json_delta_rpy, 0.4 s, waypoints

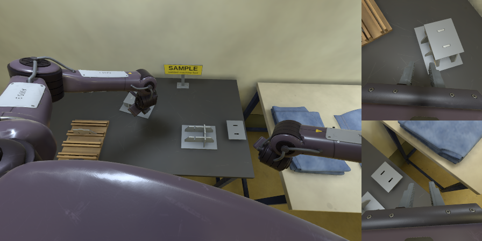R 434 -253 1016, 49 -28 -82, -50 -86 0, 30. L 492 367 958, 21 51 -84, 93 -38 0, 30. Base. Camera 121 20 1626, 48 15 -87, 29 -96 0

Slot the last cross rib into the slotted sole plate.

{"right": {"position": {"x": -0.2, "y": 0.7, "z": 0.2}}, "left": {"position": {"x": -74.1, "y": 129.0, "z": 1.4}, "rotation": {"roll": 0.7, "pitch": 0.2, "yaw": 21.1}}, "base": {"forward": 0.1, "left": -0.1, "turn_left": 0.0}}
